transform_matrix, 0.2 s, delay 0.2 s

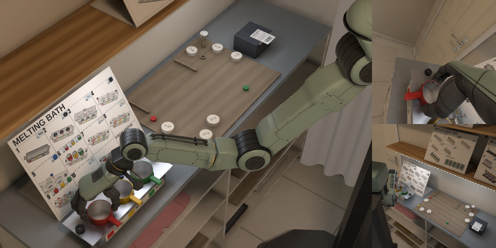R 773 165 81, -1 0 -100, 95 31 0, 65, tips 20 14 149, 31 98 150, 8 98 149, -14 51 67. Base. Camera 479 1081 1422, 3 -69 -72, -100 -4 0
matrix: -0.314 0.949 -0.006 0.773 0.949 0.314 0.005 0.165 0.006 -0.004 -1.000 0.081; gripper: 0.065; thumb: 0.020 0.014 0.149; index: 0.031 0.098 0.150; middle: 0.008 0.098 0.149; ring: -0.014 0.051 0.067
base: 0.000 0.000 0.000

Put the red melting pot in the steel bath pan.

matrix: -0.314 0.949 -0.008 0.773 0.949 0.314 0.004 0.165 0.006 -0.006 -1.000 0.080; gripper: 0.068; thumb: 0.020 0.013 0.149; index: 0.031 0.100 0.150; middle: 0.008 0.100 0.150
